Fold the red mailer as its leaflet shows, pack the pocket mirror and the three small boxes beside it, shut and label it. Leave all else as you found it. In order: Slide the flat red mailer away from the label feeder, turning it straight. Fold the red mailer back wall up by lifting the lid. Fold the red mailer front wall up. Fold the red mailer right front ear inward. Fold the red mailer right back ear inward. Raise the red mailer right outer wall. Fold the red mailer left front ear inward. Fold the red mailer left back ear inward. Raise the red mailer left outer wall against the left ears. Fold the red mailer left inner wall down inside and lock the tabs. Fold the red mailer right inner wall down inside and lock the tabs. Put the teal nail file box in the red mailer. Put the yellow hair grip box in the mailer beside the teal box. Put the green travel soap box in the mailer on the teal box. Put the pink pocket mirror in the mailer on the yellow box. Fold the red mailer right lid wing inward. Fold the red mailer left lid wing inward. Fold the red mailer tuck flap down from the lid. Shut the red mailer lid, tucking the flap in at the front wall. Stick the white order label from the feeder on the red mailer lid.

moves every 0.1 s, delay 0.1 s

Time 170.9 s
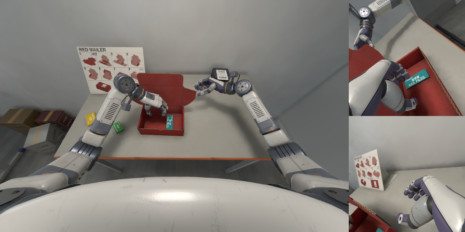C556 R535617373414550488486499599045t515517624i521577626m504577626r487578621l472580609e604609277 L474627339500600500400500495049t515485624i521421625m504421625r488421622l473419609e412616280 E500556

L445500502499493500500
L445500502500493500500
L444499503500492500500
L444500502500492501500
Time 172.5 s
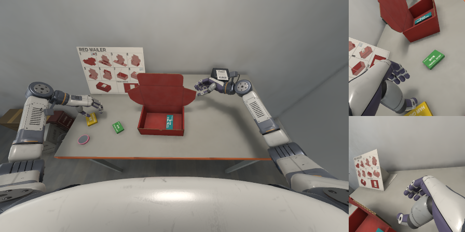C556 R535617373414550488486499599045t515517624i521577626m504577626r487578621l472580609e604609277 L387635345501600500411501454049t515485624i521421625m504421625r488421622l473419609e381602261 E500556

L466506504500495501500
L483503502
hold
hold
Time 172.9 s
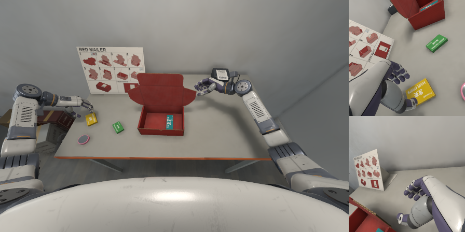C556 R535617373414550488486499599045t515517624i521577626m504577626r487578621l472580609e604609277 L370638347501600500415501447049t515485624i521421625m504421625r488421622l473419609e380598264 E500556

hold
L500507499t500506500i500494500m500494500r500494500l500494500
L500513499t500512500i500488500m500488500r500488500l500488499
L500520499
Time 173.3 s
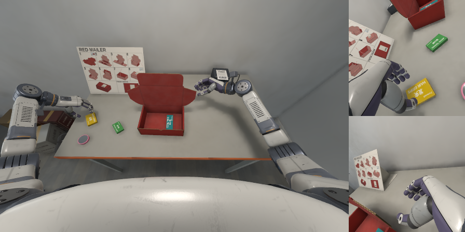C556 R535617373414550488486499599045t515517624i521577626m504577626r487578621l472580609e604609277 L370639347500600500415500447051t515486624i521420625m504420625r488420622l473417609e380598264 E500556

L500522500
L500523500t500502500
L500522499
L500518500
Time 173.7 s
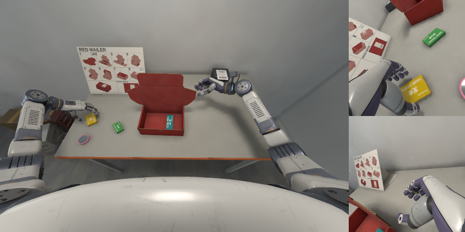C556 R535617373414550488486499599045t515517624i521577626m504577626r487578621l472580609e604609277 L370646347500600500415500447072t515497624i521410625m504409625r488409622l473407608e381600264 E500556

L500515500
L500509500
hold
hold
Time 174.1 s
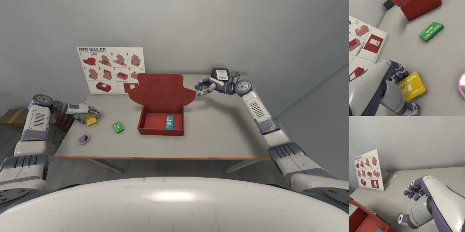C556 R535617373414550488486499599045t515517624i521577626m504577626r487578621l472580609e604609277 L370654347500600500415500447073t515497624i521409625m504409625r488409622l473407608e383602265 E500556

Lt500495500i500505500m500505500r500504500l500507501
Ll500508501
Lt500495500i500505500m500505500r500504500l500507501
Lt500496500i500505500m500505500r500505500l499506500
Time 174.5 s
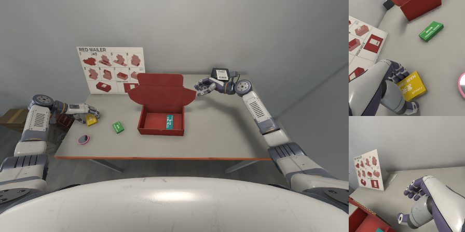C556 R535617373414550488486499599045t515517624i521577626m504577626r487578621l472580609e604609277 L370654347500600500415500447065t515493624i521414625m504413625r488413622l473415609e383602265 E500556

Lt500496500i500505500m500505500l500505500
Lt500496500i500505500m500505500r500505500l500505500
Lt500496500i500505500m500505500r500505500l500505500
Lt500496500i500505500m500505500r500505500l500505500
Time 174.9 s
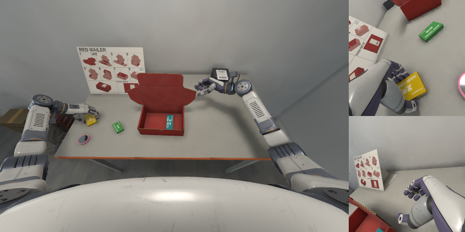C556 R535617373414550488486499599045t515517624i521577626m504577626r487578621l472580609e604609277 L370654347500600500415500447055t515489624i521419625m504419625r488418622l473421609e383602265 E500556

Lt500501500i500505500m500505500r500505500l500505500
Lt500497500i500501500m499500500r500505500l499500500
Lt500490499i500503499m500500499l500499500
Lt501482498i500505499m500501499r500502499
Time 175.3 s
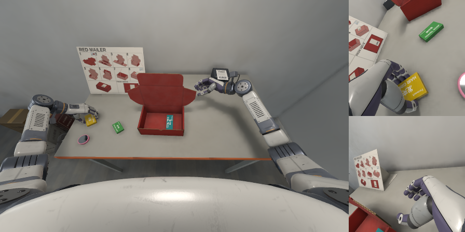C556 R535617373414550488486499599045t515517624i521577626m504577626r487578621l472580609e604609277 L370654347500600500415500447053t515490624i521422626m504422625r488423622l472425609e383602265 E500556

Lt501482498i500507499m500503499r500503499
L500498500t500483498i500509499m500505500r500503499l500501500
L500495500m500506500r500503500
L500484500
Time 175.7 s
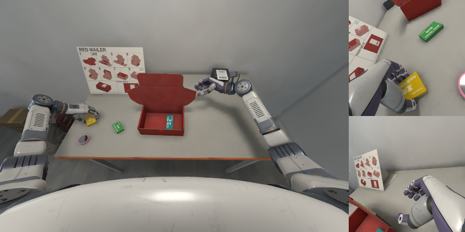C556 R535617373414550488486499599045t515517624i521577626m504577626r487578621l472580609e604609277 L370653347500600500415500447050t516487624i521422625m504422625r487422622l473425609e383602265 E500556

L500473500m500505499l500501500
L500465500t499483498
L500465500
L500476500
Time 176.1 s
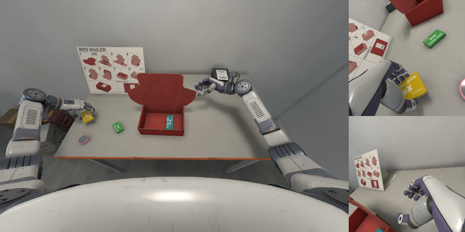C556 R535617373414550488486499599045t515517624i521577626m504577626r487578621l472580609e604609277 L370642347500600500415500447049t516487624i521422625m504422625r487423622l473426609e381600264 E500556

hold
hold
hold
L516496498500502500500
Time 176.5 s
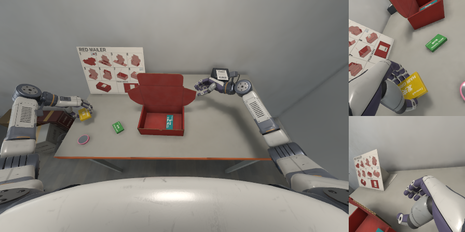C556 R535617373414550488486499599045t515517624i521577626m504577626r487578621l472580609e604609277 L370638347500600500415500447049t515487624i521422625m504422625r487423622l473426609e379598264 E500556

L533492496500505500500
L546490494500507500500
L550489494500508499500
L553489493500509499500
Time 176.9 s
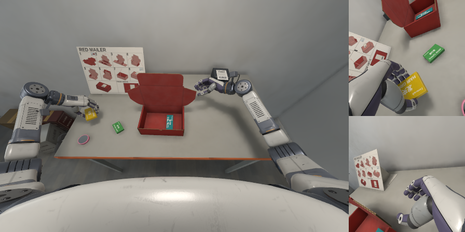C556 R535617373414550488486499599045t515517624i521577626m504577626r487578621l472580609e604609277 L381636345500600500412500452049t515487624i521422625m504422625r487423622l473426609e380601261 E500556

L554489493500509499500
L554488493500508500500
L553488493500508500500
L553488493500509499500
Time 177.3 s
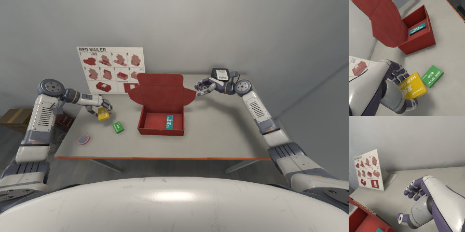C556 R535617373414550488486499599045t515517624i521577626m504577626r487578621l472580609e604609277 L405630342500600501407500464049t515487624i521422625m504422625r487423622l473426609e384605260 E500556

L554489494500509499500
L554492495499509499500e517511513
L554496496499508500500e520512516
L555499497500508500500
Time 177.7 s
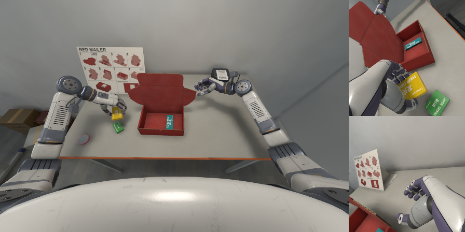C556 R535617373414550488486499599045t515517624i521577626m504577626r487578621l472580609e604609277 L424627340500600500403500475049t515487624i521422625m504422625r487423622l473426609e388609263 E500556

L555500498500508500500
L554501498500509499500
L555501498500509499500
L554501498500508499500
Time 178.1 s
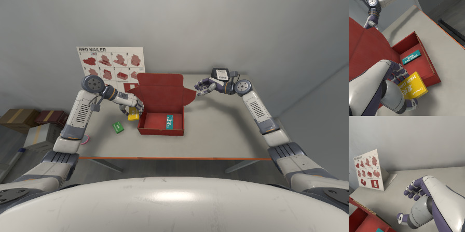C556 R535617373414550488486499599045t515517624i521577626m504577626r487578621l472580609e604609277 L447627339500600500401500486049t515487624i521422625m504422625r487423622l473426609e397612271 E500556

L553503498500508500500
L548512502500508500500
L541523505500508500500
L526535505500505499500e521511500
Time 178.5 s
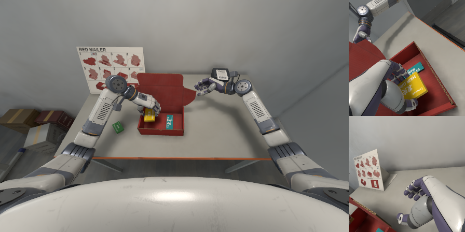C556 R535617373414550488486499599045t515517624i521577626m504577626r487578621l472580609e604609277 L468629339500600500400500498049t515487624i521422625m504422625r487423622l473426609e408615278 E500556

L512541504
L502543501
L500539500
L499529499
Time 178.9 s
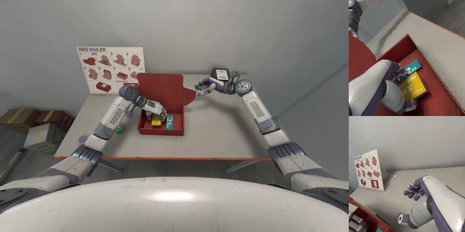C556 R535617373414550488486499599045t515517624i521577626m504577626r487578621l472580609e604609277 L475644341501600500400501503049t515487624i521422625m504422625r487423622l473426609e414619277 E500556

L500518500t498483498r501504499
L500508500
hold
hold
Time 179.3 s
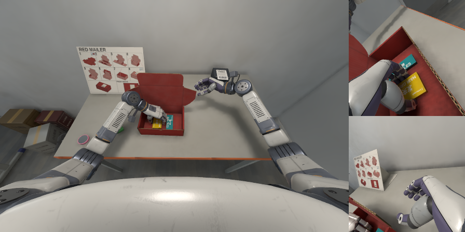C556 R535617373414550488486499599045t515517624i521577626m504577626r487578621l472580609e604609277 L475653340501600500400501503049t514487624i521423625m504422625r488423622l473426609e414621274 E500556

Lt500491499i500504499m500502499r500501500
Lt501500500i500499500m500501500r500501500
Lt500502500i500498500m500498500r500498500l500498500
L500500500500501500500t500504500i500496500m500496500r500496500l500495500
Lt500506500i500493500m500492500r500491500l500487500
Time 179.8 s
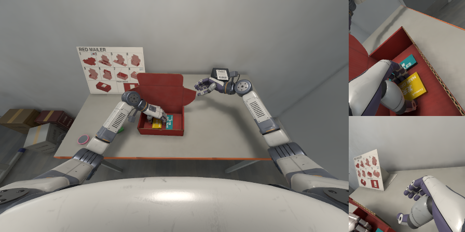C556 R535617373414550488486499599045t515517624i521577626m504577626r487578621l472580609e604609277 L475653340501600500400501502053t515489625i521421625m504422625r488422622l473425609e414621274 E500556

Lt500505500l500490500
Lt500502500
L500500500t500499500m500499500r500499500l500498500
L500498500
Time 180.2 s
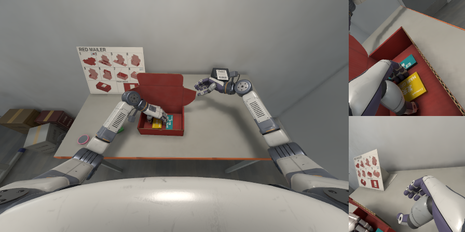C556 R535617373414550488486499599045t515517624i521577626m504577626r487578621l472580609e604609277 L475653340501600500400501503065t515494625i521414625m504414625r488413622l473414609e414621274 E500556

L500495500l500498500
L500487500
L501478500
L504467500
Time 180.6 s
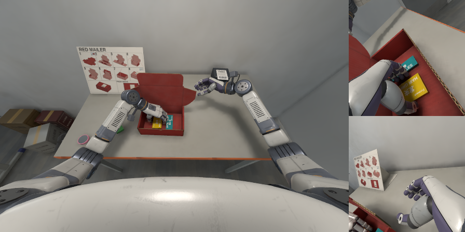C556 R535617373414550488486499599045t515517624i521577626m504577626r487578621l472580609e604609277 L475650340501600500400501503064t515493625i521414625m504414625r488413622l473411609e414620275 E500556

L508457499500499500500
L503454497500497500500
L490459494500493500500e493495503
L473471493500489500500
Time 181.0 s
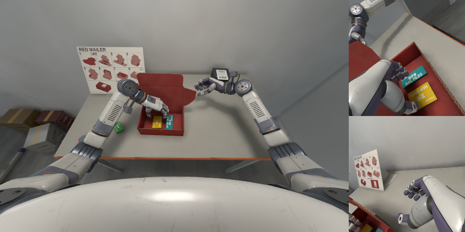C556 R534617373414550488486499599045t515517624i521577626m504577626r487578621l472580609e603609277 L476632340500600500400500500064t515493625i521414625m504414625r488413622l473411609e414617280 E500556

L459485495500486500500
L450495497499485500500
L447499497499485500500
L448500497500485500500
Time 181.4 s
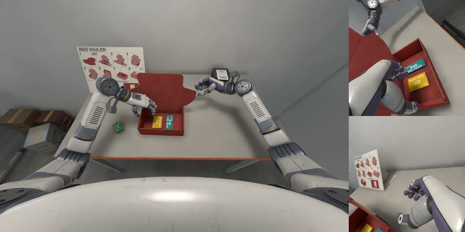C556 R535617373414550488486499599045t515517624i521577626m504577626r487578621l472580609e604609277 L462626338501600500401501483064t515493625i521414625m504414625r488413622l473411609e405616274 E500556

L448500497500485501500e477496472
L448500497500486500500
L449502497500486500500
L451510496500485500500
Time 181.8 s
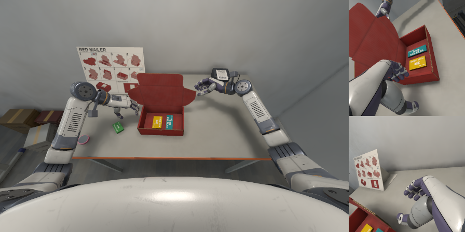C556 R535617373414550488486499599045t515517624i521577626m504577626r487578621l472580609e604609277 L438627336501600501408501461064t515493625i521414625m504414625r488413622l473411609e394615262 E500556

L455520493500485501500
L460526491500486501500
L466526492500488501500e499505471
L476519494500491500500
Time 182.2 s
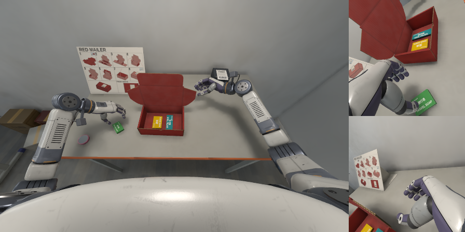C556 R535617373414550488486499599045t515517624i521577626m504577626r487578621l472580609e604609277 L420634333500600501418501443064t515493625i521414625m504414625r488413622l473411609e389614248 E500556

R500500501 L488511497
hold
hold
hold
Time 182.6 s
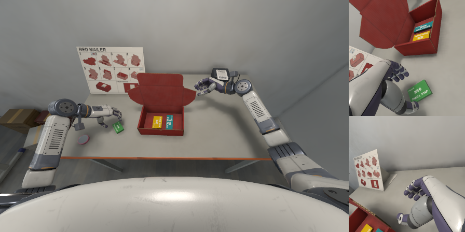C556 R535617373414550488486499599045t515517624i521577626m504577626r487578621l472580609e604609277 L416638332501600501421501438064t515493625i521414625m504414625r488413622l473411609e389615243 E500556

L501511500i500499500
L501522500
L501529500
L500528500
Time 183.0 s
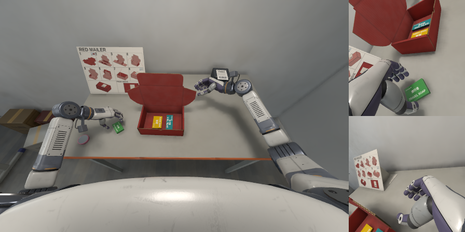C556 R535617373414550488486499599045t515517624i521577626m504577626r487578621l472580609e604609277 L416644332501600501421501439064t515493625i521414625m504414625r488413622l473411609e390616242 E500556

L500525500
L501520500
L501512500
hold
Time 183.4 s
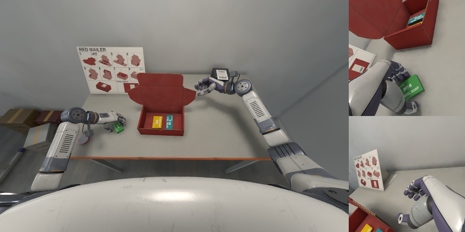C556 R535617373414550488486499599045t515517624i521577626m504577626r487578621l472580609e604609277 L416653332501600500421501439064t515493625i521414625m504414625r488413622l473411609e393618240 E500556

hold
Lt500495500i500506500m500505500r500505500l500505500
hold
Li500506500m500505500r500505500l500504500
Lt500496500i500505500m500505500r500505500l499504500
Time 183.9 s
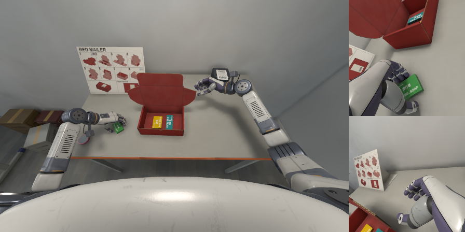C556 R535617373414550488486499599045t515517624i521577626m504577626r487578621l472580609e604609278 L416653332500600501421501439060t515492624i521417625m504416625r488416622l473414610e393618240 E500556

Lt500496500i500505500m500505500r500505500l500504500
Lt500496500i500505500m500505500r500505500l500504500
Lt500495500i500505500m500505500r500505500l500504500
Lt501495500i500505500m500505500r500505500l500504500
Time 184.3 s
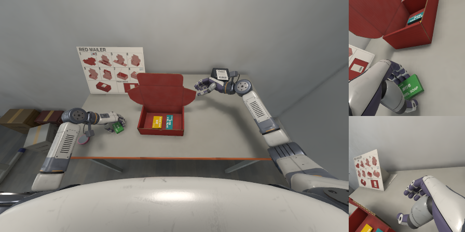C556 R535617373414550488486499599045t515517624i521577626m504577626r487578621l472580609e604609278 L416653332500600500421500439050t514489624i521424625m504423625r488423622l473420609e393618240 E500556

Lt501495500i500504500m500505500r500505500l500504500
Lt500495500i500504500m500505500r500506500l500504500
Lt500499500i500504500m500505500r500506500l500504500
Lt500495500i500501500m500501500r500501500l500507500
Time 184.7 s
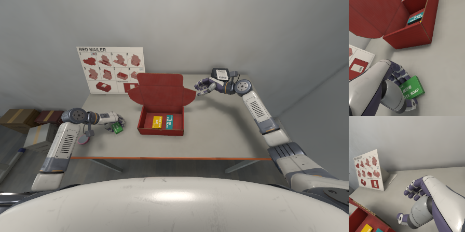C556 R535617373414550488486499599045t515517624i521577626m504577626r487578621l472580609e604609278 L416653332500600500421500439043t515486625i521429625m504429625r488429622l473425609e393618240 E500556

Lt501489499i500503499m500501499r500502499
Lt501482498i500505499m500502499r500502499
R500500500 Lt501481497i500506499
L500499500t501481497i499509499m500505499l500502500
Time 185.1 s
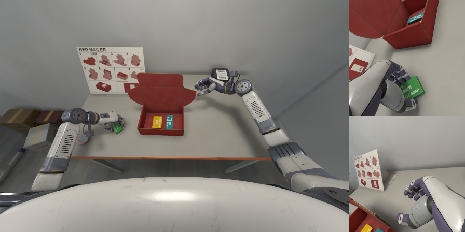C556 R535617373414550488486499599045t515517624i521577626m504577626r487578621l472580609e604609278 L416653332500600501421501439041t515485625i521429625m504429625r488430622l473432609e393618240 E500556

L500495501t500482497i499510498m500506498
L500484501
L500473500
L500464500
